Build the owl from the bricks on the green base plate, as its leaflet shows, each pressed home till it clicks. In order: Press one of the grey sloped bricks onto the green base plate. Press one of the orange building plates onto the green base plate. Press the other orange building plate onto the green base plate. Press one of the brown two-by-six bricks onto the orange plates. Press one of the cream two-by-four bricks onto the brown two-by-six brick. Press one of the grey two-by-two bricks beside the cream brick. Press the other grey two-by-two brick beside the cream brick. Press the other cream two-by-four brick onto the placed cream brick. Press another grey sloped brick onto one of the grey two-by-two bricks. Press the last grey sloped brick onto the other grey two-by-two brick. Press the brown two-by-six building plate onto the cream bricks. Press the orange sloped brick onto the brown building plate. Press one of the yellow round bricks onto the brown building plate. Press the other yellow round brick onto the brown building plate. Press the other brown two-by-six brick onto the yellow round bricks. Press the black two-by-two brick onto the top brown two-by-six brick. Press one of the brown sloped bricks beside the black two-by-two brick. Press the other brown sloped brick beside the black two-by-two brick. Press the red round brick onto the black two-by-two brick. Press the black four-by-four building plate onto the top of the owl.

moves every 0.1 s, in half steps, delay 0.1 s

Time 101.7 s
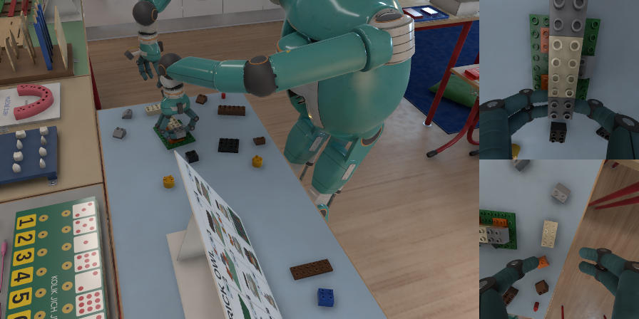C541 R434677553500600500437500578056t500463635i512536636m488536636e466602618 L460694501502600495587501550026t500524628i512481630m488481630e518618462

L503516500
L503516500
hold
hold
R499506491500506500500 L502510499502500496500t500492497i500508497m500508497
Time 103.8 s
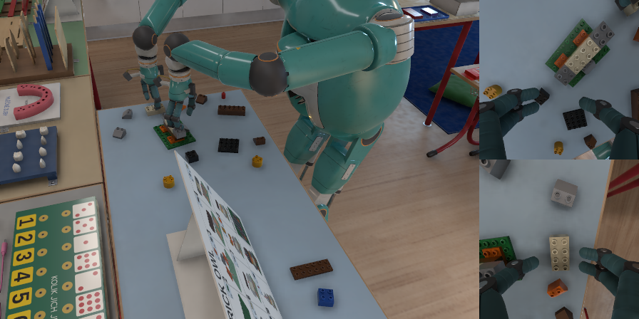C541 R434693545500600500457500590056t500463635i512536636m488536636e463612610 L467676495500600500521500598056t500537635i512464636m488464636e523609446

L525502480500406500500
L524502478499406498500
L524500478499408498500
L523500481502408499500
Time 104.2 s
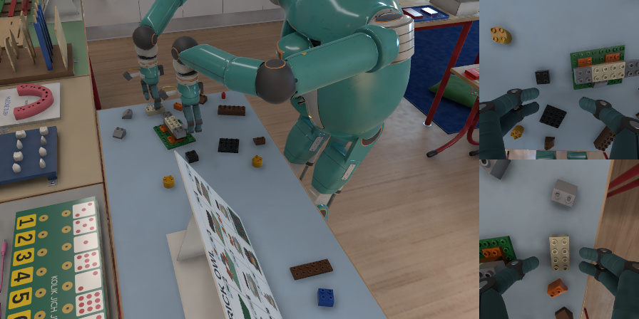C541 R434693545500600500457500590056t500463635i512536636m488536636e463612610 L472676491500600500452500588056t500537635i512464636m488464636e526610439

L525502480502408499500
L525500480499408498500
L523500481499408498500
L523500481500406500500
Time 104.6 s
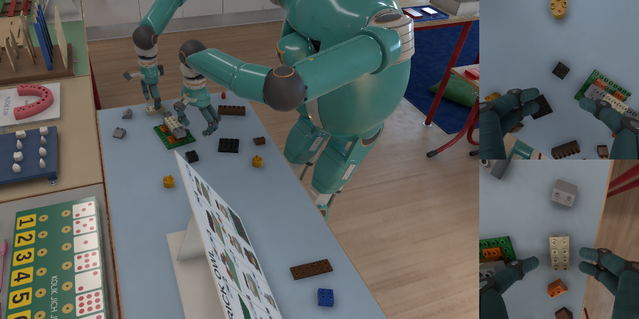C541 R434693545500600500457500590056t500463635i512536636m488536636e463612610 L477676486500600500407500536056t500537635i512464636m488464636e530611433

L524502478500406500500
L525500480500408497500
L523500481500412497500
L520500483500424500500
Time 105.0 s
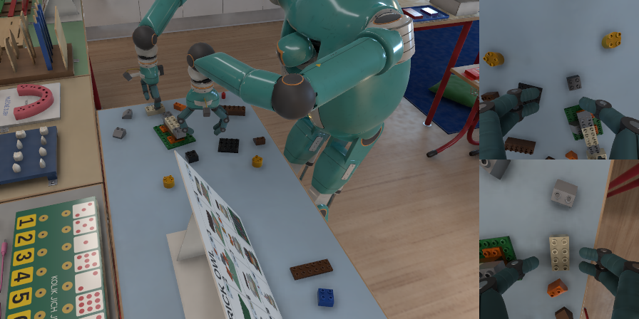C541 R434693545500600500457500590056t500463635i512536636m488536636e463612610 L483676482500600500405500467056t500537635i512464636m488464636e535612428

L515500487500438500500e514496485
L510500490499456498500
L507500495499474498500
L503502498500488500500
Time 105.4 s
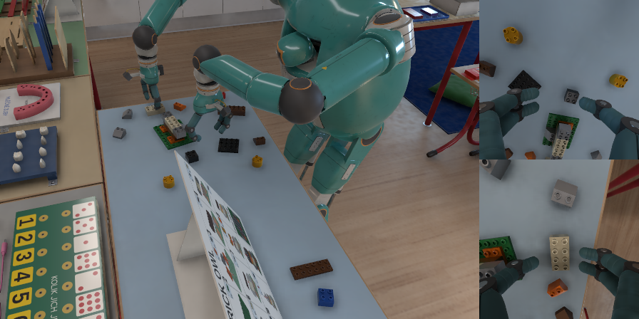C541 R434693545500600500457500590056t500463635i512536636m488536636e463612610 L486676479500600500427500432056t500537635i512464636m488464636e537612425

L502500499
R500500500
hold
Rt500503497i500496495m500496494
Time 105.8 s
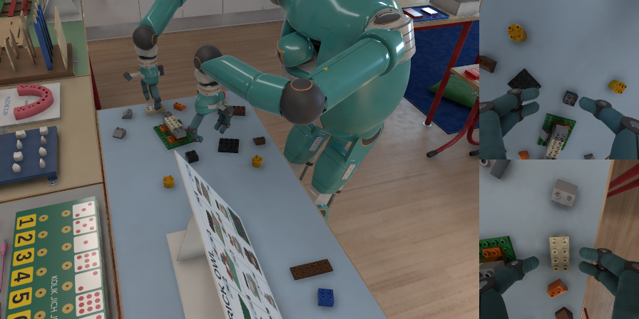C541 R434693545500600500457500590056t500463635i512536635m488536636e463612610 L486676479500600500429499430056t500537635i512464636m488464636e537612425

R500506500t500505495i500495495m500495494
R501510502t500505495i500495496
R501520502i500496498m500496498
R500526500i500495500m500495500
R500530500t500501500i500495500e500508493
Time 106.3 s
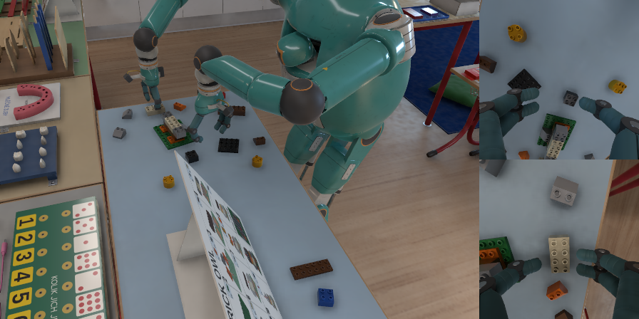C541 R434696545500600500457500590045t500468629i512530631m488530630e463614609 L486676479500600500429500430056t500537635i512464636m488464636e537612425

R500530500t500502500i500495500m500495500
R499520498t500503500i500495500m500495500
R501514502500502500500t500507500i500495500m500495500 L500502500
Ri500495500m500495500
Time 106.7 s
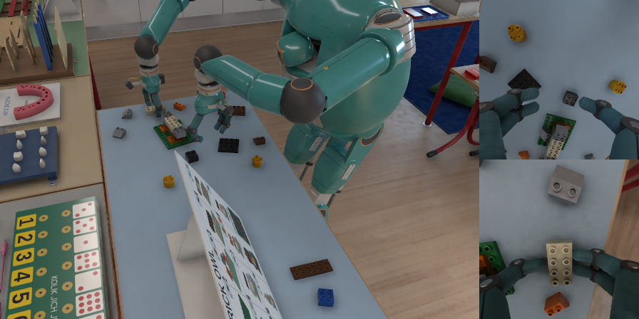C541 R434702545500600500457500590037t500470629i512524631m488524630e463615608 L486677479500600500429500430056t500537635i512464636m488464636e537612425

Ri500495500m500495500
Rt500503500i500495500m500495500
Rt500501499i500498499m500498499
Rt500508496i500493497m500494497
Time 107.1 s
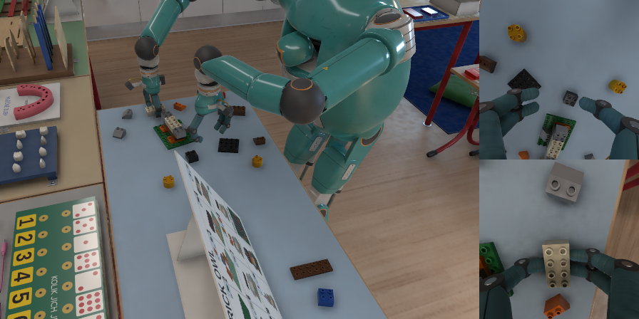C541 R434702545500600500457500590028t500474630i512520631m488520631e463615608 L486677479500600500429500430056t500537635i512464636m488464636e537612425

R499498498t500514492i500489494m500489494
R500488500t500516492i500487494m500488494
R500474500500498500500t500517492i500485493m500485493
R504452495500490500500m500486494
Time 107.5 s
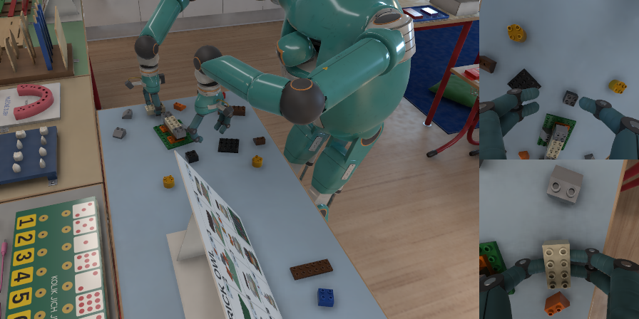C541 R434699545500600500457500590026t500476628i512519630m488519630e463614609 L486677479500600500429500430056t500537635i512464636m488464636e537612425

R508438487500480500500
R517440476500464500500m500486494
R524454465500446500500
R531474451500428500500
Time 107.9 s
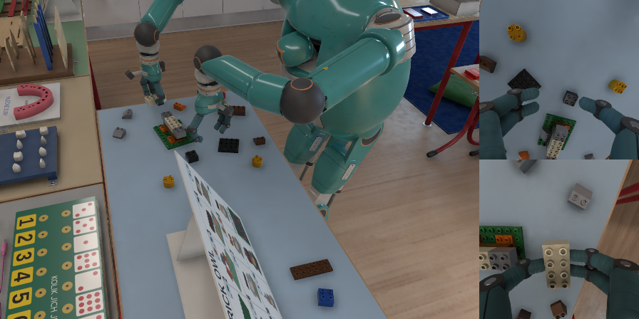C541 R438687540500600499434500575026t500476629i512519630m488519630e462609608 L486676479500600500429499430056t500537635i512464636m488464636e537612425

R535492443500416500500e487498458
R540498439500410500500e488500452
R540500439500408500500e491504450
R537498439500408500500e492506447
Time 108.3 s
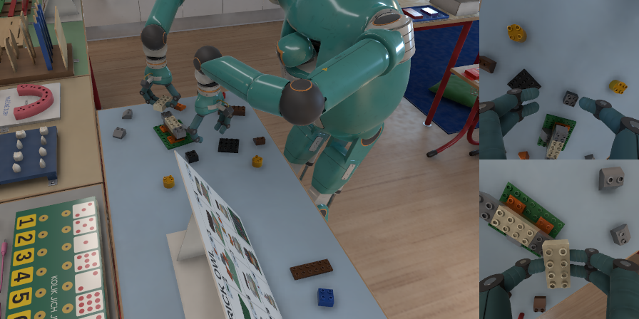C541 R446686526500600499402500518026t500476629i512519630m488519630e460609598 L486676479500600500429499430056t500537635i512464636m488464636e537612425

R539502441500412500500e493508446
R534502448500424500500e496506453
R527496459500438500500
R519502474500456500500
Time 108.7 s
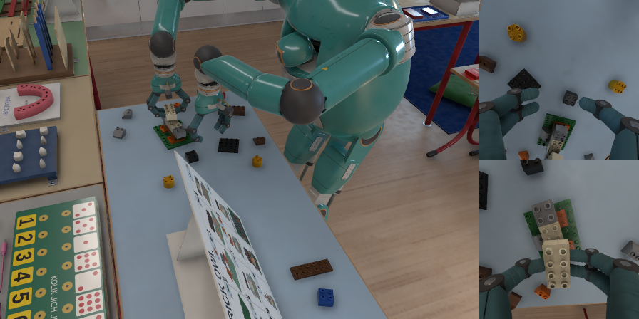C541 R453686515500600500408500460026t500476629i512519630m488519630e459610587 L486676479500600500429499430056t500537635i512464636m488464636e537612425

R510502483500474500500
R504500492499488498500
hold
R500500500500500500500
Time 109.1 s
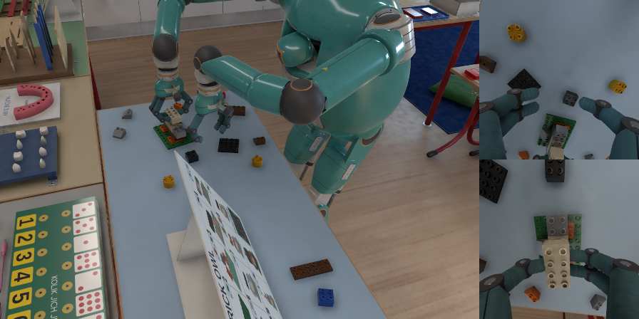C541 R455686513501600500414501449026t500476629i512519630m488519630e459611586 L486677479500600500429500430056t500537635i512464636m488464636e537612425

hold
hold
R500504497
R501508494500502500500
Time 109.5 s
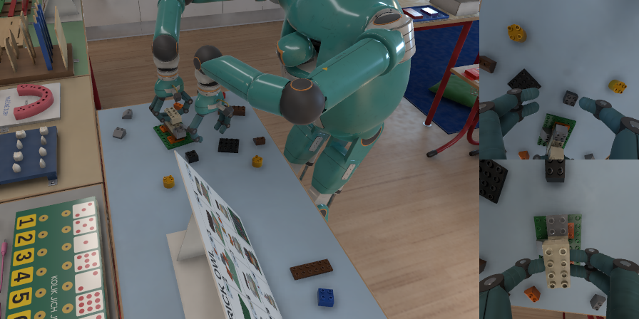C541 R455686512501600500414500449026t500476629i512519630m488519630e459611585 L486676479500600500429500430056t500537635i512464636m488464636e537612425

R499510496
R500506497
hold
R500500500
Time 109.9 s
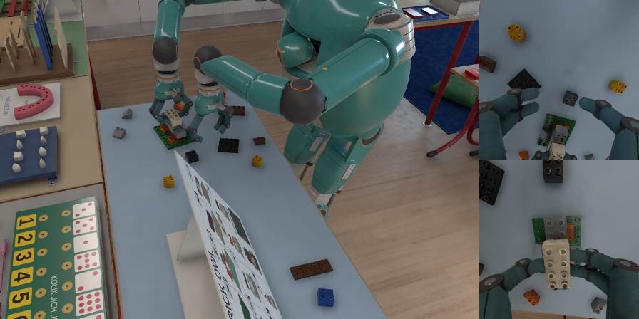C541 R455688512501600500414500450026t500476629i512519630m488519630e459612584 L486677479500600500429500430056t500537635i512464636m488464636e537612425

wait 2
R498502501
R498504501
R498506501
R500506503
R500504503
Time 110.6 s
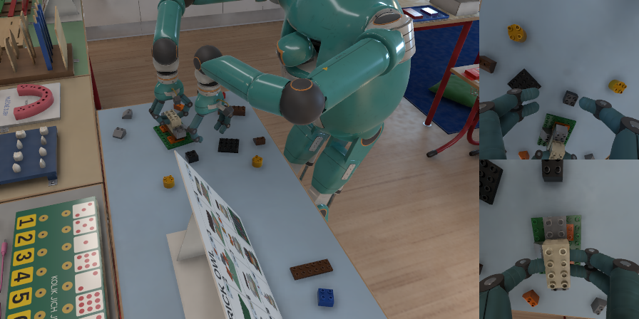C541 R454688512501600500414500450026t500476629i512519630m488519630e459612584 L486677479500600500429500430056t500537635i512464636m488464636e537612425

R500506503
R500514503
R500522503
R500530503
